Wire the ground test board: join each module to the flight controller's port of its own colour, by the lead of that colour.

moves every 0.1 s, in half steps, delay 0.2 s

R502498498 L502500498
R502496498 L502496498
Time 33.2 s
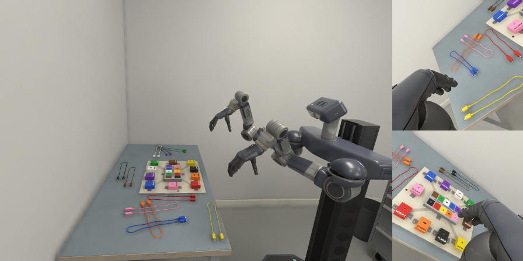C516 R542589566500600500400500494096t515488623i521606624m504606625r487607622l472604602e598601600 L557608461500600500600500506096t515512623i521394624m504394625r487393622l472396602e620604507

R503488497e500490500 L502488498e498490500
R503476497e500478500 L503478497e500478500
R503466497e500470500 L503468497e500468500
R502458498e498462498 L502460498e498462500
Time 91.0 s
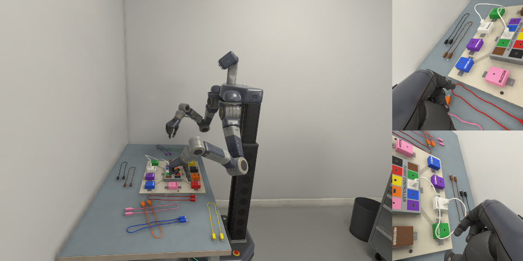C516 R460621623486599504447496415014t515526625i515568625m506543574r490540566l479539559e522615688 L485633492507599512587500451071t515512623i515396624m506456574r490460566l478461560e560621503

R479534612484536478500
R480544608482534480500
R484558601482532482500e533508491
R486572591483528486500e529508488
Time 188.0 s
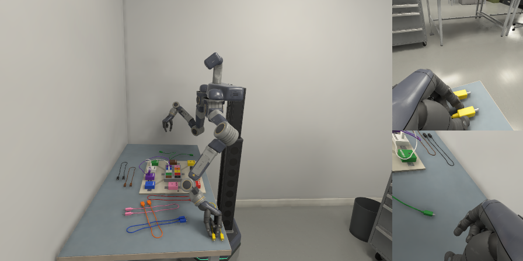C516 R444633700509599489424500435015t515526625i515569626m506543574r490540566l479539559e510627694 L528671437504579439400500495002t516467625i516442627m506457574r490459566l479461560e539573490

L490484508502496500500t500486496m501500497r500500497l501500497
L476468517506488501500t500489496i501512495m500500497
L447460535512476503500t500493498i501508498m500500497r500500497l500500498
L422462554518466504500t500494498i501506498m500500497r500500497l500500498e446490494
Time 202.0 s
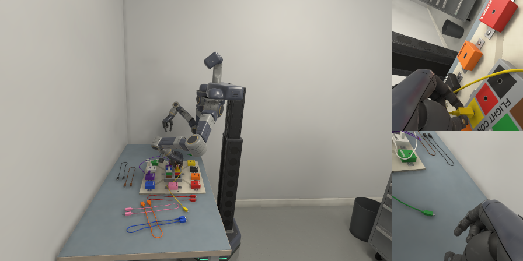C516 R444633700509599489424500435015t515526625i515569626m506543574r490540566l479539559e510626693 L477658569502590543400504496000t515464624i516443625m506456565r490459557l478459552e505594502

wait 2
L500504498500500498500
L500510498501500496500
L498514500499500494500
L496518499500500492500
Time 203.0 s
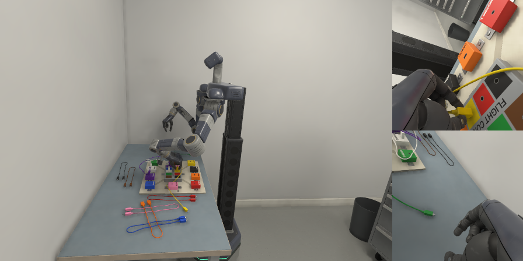C516 R444633700509599489424500435015t515526625i515569626m506543574r490540566l478539559e510626693 L476660568508589544401511496000t513463623i516442625m506455563r490458556l478458551e502595504

hold
L504506499498500510500
L506496499498500520500
L506494499
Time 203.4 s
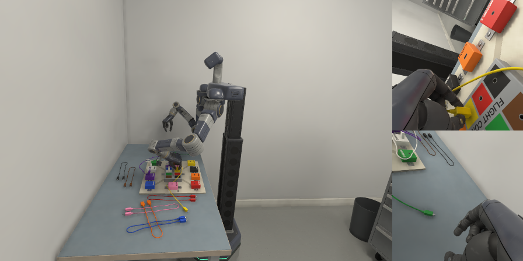C516 R444633700509599489424500435015t515526625i515569626m506543574r490540566l479539559e510626693 L476660568510589544401513496000t511462623i516441626m506455563r490458556l478458551e501595505

L504496499499500506500
L502496498
hold
hold
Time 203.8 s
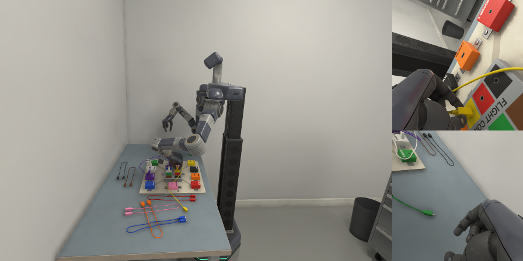C516 R444633700509599489424500435015t515526625i515569626m506543574r490540566l479539559e510626693 L476660568502590543400504496000t513463623i516442626m506455563r490458556l478458551e504594503

Lt505471486i506532483r500499501l500501501
Lt503485494i503517492m500501504r500501504l501502502
Lt502502500i500500499m500503506r500502508l501501505
Lt502509501i499493500m500501506r500501505l501502505
Lt502509501i499492500r500500503
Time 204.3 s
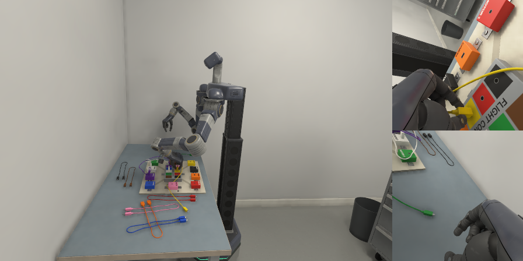C516 R444633700509599489424500435015t515526625i515569626m506543574r490540566l479539559e510626693 L476660568502590543400504496000t513463623i516442626m506455564r490458557l478459552e504594502

Lt501508501i499493500m500500502r500500502l500500502
Lt500503500i499497500m500500502l500500502
Lm500500502r500500502l501501502
L501492496t500499500m500500502r500500502l501501502
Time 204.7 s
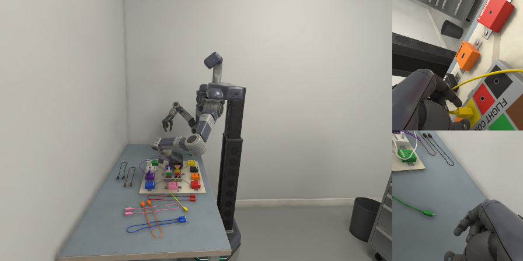C516 R444633700509599489424500435015t515526625i515569626m506543574r490540566l478539559e510626693 L476659568502590543400503496012t515472624i515435625m506457570r490459563l478461557e505594502

L502480490i500501500m500500502
L499468485m500500502
L492454480
L495454468496496499500
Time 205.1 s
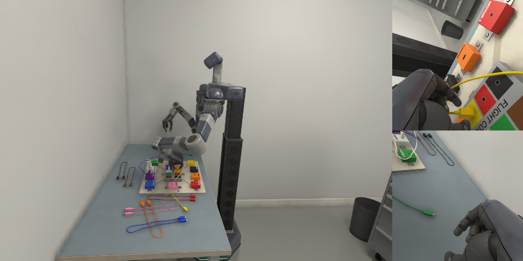C516 R444633700509599489424500435015t515526625i515569626m506543574r490540566l478539559e510626693 L476658567502590543400504496013t515472624i515433625m507457572r490460565l479461559e505593502

L505464452486492499500e515464477
L516478430476488499500e523456472
L520494408466484498500e533458472
L521504396462482496500e534462477
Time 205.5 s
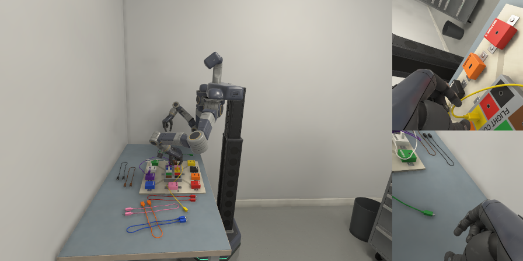C516 R444633700509599489424500435015t515526625i515569626m506543574r490540566l479539559e510626693 L475648559500592539400503493012t515472625i515434625m507457573r490460566l479461559e507587498

L522510392461482493500e529464482
L519514394461482493500e521468486
L519516394461482491500e515472489
L519518394461482489500e508476492
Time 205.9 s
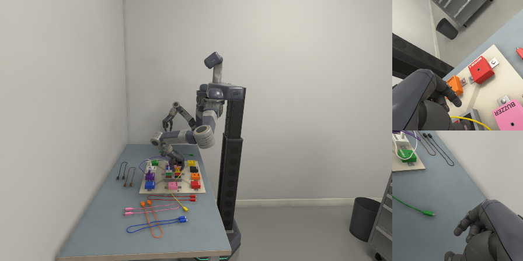C516 R444633700509599489424500435015t515526625i515569626m506543574r490540566l479539559e510626693 L479648539500599516402503481012t515472625i515434625m507457573r490460566l479461559e515578492

L519520396461482489500e499482496
L519522396462482487500e492488498
L517524395464484486500e487496501
L515524407468486487500e481502504
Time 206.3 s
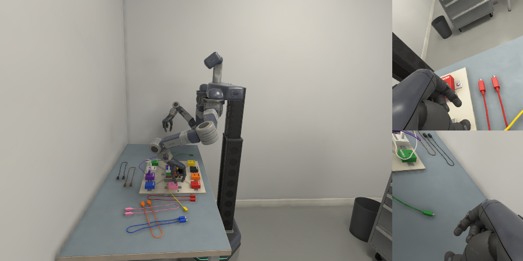C516 R444633700509599489424500435015t515526625i515569626m506543574r490540566l479539559e510626693 L484653511508598483406501465012t515472625i515434625m507457574r490460566l479461559e517573490

L513522425474488490500
L508514453481492494500
L504504480
L502500498498500500500
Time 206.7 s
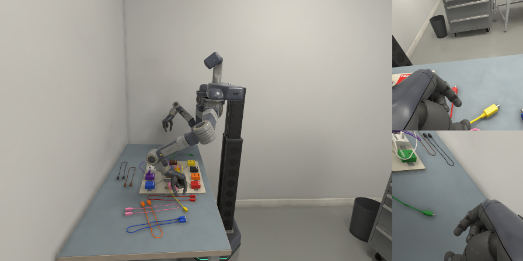C516 R444633700509599489424500435015t515526625i515569626m506543574r490540566l479539559e510626693 L487658489521590462411501454012t515472625i515434625m507457574r490460566l479461559e514573491

hold
hold
hold
hold
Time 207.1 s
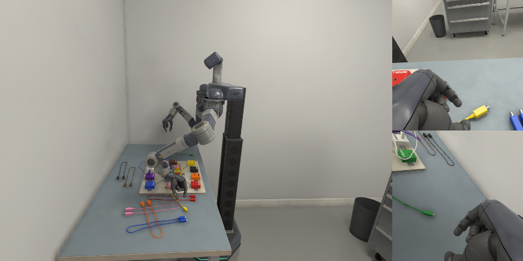C516 R444633700509599489424500435015t515526625i515569626m506543574r490540566l479539559e510626693 L488659487522588459412500453012t515472625i515434625m507457574r490460566l479461559e513574491

hold
L502498502
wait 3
L510508492500496500500
L518516484500494500500
L521524478500492500500
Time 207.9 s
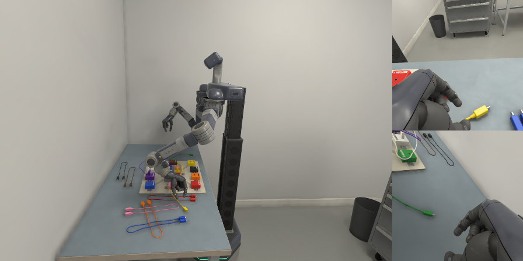C516 R444633700509599489424500435015t515526625i515569626m506543574r490540566l478539559e510626693 L488659487522588459412500452012t515472625i515434625m507457574r490460566l479461559e513574491

L521532478500490500500
L518536484500490500500
L513534488500490500500
L506528493500492502500
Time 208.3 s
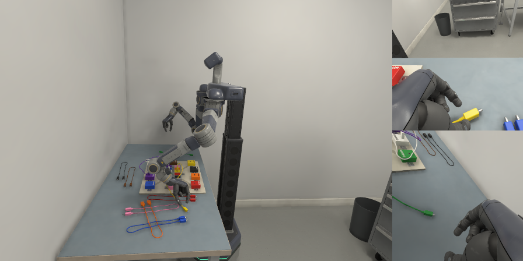C516 R444633700509599489424500435015t515526625i515569626m506543574r490540566l479539559e510626693 L492664482525588460415500447012t515472625i515434625m507457574r490460566l479461559e515577492

L502520498
L502510500500498500500
hold
hold
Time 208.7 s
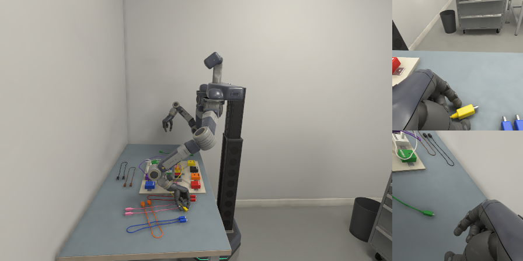C516 R444633700509599489424500435015t515526625i515569626m506543574r490540566l479539559e510626693 L493671481527588462418500442011t516472624i515434625m507457574r490460566l479461559e515581493

Lt499500500
Lt499496500i501504500
Lt499495500i500505500
hold
Lt499494500i500505500
Lt499494499i501505500
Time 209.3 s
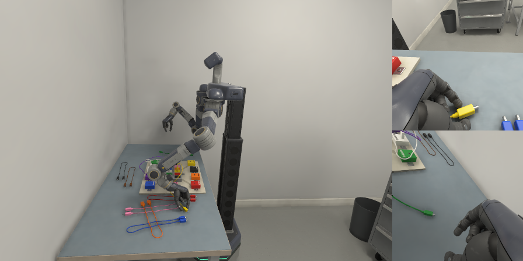C516 R444633700509599489424500435015t515526625i515569626m506543574r490540566l479539559e510626693 L493671481527588462419500442009t516471625i516437625m507457574r490460566l479461559e514581493

Lt499493499i501505500
Lt499493499i501506500
Lt499495499i501504499
Lt499490497i501509497m500500498r500500498l500499499
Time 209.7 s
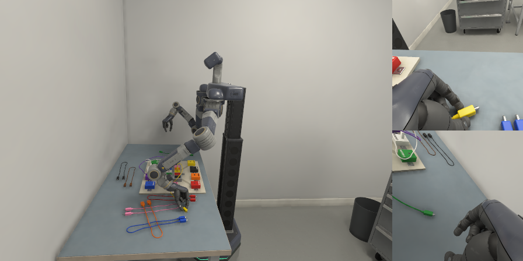C516 R444633700509599489424500435015t515526625i515569626m506543574r490540566l479539559e510626693 L493671480527588462419500442004t517468625i516442626m507457574r490460566l479461559e514581493

Lt500484494i502513494m500500497r500500497l500500497
L503500503t500483494i502513494m500500497l501500497
L503480503t500483494i503514494m500500497r500500497l501500497e501482494
L503452505t499486496i502513496m500500497r500500497
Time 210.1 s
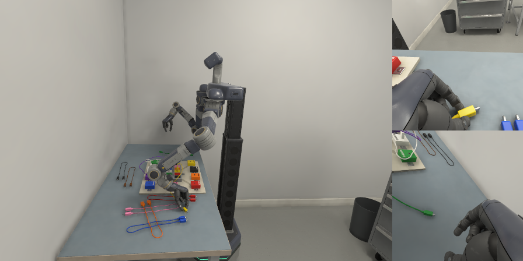C516 R444633700509599489424500435015t515526625i515569626m506543574r490540566l479539559e510626693 L493671480527588462419500442002t517467625i516444626m507457572r490459564l479461558e514581493

L502420509t500491498i501509498m500500497l500500498
L502400517502502502500t501493499i501508498m500500497r500500497l500500498
L505390526503502503500t502492498i502510497m500500497l500499498e529424482
L504386536505502503500t502490497i502511496m500500497r500499497e511400486
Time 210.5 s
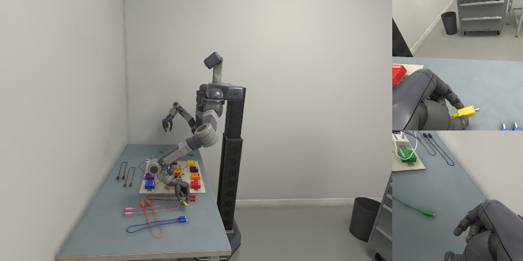C516 R444633700509599489424500435015t515526625i515569626m506543574r490540566l479539559e510626693 L494661482527588462419500442001t515465624i516442626m507457568r490460561l479461555e517575491

Re500498502 L503388550505504503500t502488496i502512495l500499499e505394495
L505394562507506504500t502487496i502513495m500499498r500499498l500499499e503396503
L506402573509506504500t502485496i502514495r500499498l500499499e502398511
L508410582511508505500t502484495i501516494l500499499e508420512
